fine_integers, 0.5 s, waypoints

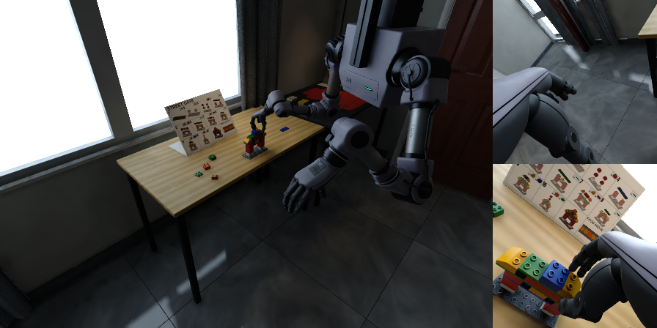R 344 -423 139, 0 0 -100, 52 -86 0, 44, tips 15 17 124, 23 76 126, 5 76 126, -12 41 60, -27 39 54. L 460 340 288, 0 0 -100, -100 0 0, 96, tips 15 12 123, 26 -105 124, 5 -106 125, -16 -106 122, -40 -102 103. Base. Camera 777 843 789, -23 -80 -55, -96 28 -1
34368,-42279,13939,-30243,-8453,22,4371,1512,1706,12431,2307,7574,12564,500,7579,12560,-1152,4101,5977,-2742,3886,5368,46004,34005,28796,-22210,22214,-13,9600,1503,1198,12309,2592,-10543,12443,500,-10620,12530,-1612,-10633,12168,-3972,-10202,10318,0,0,0

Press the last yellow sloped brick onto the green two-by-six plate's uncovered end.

34476,-42283,15369,-30242,-8456,20,5369,1513,1190,12438,2364,8196,12564,500,8217,12559,-1136,3988,6578,-2694,3745,5862,46000,34004,28783,-22214,22215,-19,9600,1502,1196,12309,2592,-10541,12444,500,-10618,12530,-1611,-10633,12168,-3972,-10202,10319,-6,-6,-1
